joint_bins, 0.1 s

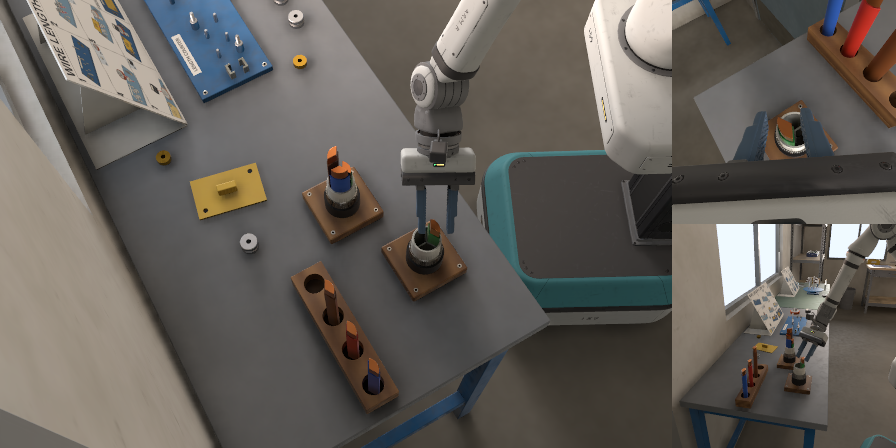R joints -22 37 122 -89 -40 -150, 470 323 149, 2 70 -71, 100 -2 0, 34. Torso joints 576. Camera 586 824 1268, 3 -41 -91, -100 1 -4

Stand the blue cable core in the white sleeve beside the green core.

126 123 126 122 128 138 78 128
